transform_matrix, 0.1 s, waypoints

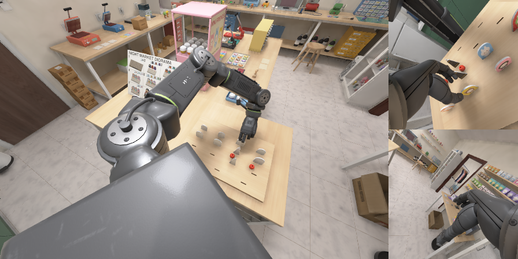R 481 -352 1311, 38 0 -92, 92 0 38, 81, tips 13 -10 103, 18 89 104, 3 90 105, -11 90 102, -24 88 86. L 495 227 928, 15 -8 -99, 86 50 9, 34, tips 12 -16 105, 20 -63 106, 6 -62 105, -8 -34 56, -18 -33 50. Base. Head 57 54. Camera 95 60 1470, 32 50 -80, 84 -55 0
right matrix: 0.004 0.923 0.384 0.481 1.000 -0.003 -0.002 -0.352 0.000 0.384 -0.924 1.311; gripper: 0.081; thumb: 0.013 -0.010 0.103; index: 0.018 0.089 0.104; middle: 0.003 0.090 0.105; ring: -0.011 0.090 0.102; little: -0.024 0.088 0.086
left matrix: -0.486 0.861 0.150 0.495 0.862 0.501 -0.078 0.227 -0.142 0.092 -0.986 0.928; gripper: 0.034; thumb: 0.012 -0.016 0.105; index: 0.020 -0.063 0.106; middle: 0.006 -0.062 0.105; ring: -0.008 -0.034 0.056; little: -0.018 -0.033 0.050
base: 0.000 0.000 0.000
head: 0.994 0.935

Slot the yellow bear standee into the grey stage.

right matrix: -0.003 0.929 0.371 0.481 1.000 0.002 0.003 -0.351 0.002 0.371 -0.929 1.312
left matrix: -0.467 0.869 0.162 0.499 0.872 0.484 -0.079 0.223 -0.147 0.104 -0.984 0.920; middle: 0.005 -0.062 0.105; little: -0.017 -0.033 0.050
base: 0.000 0.000 -0.001
head: 0.991 0.935
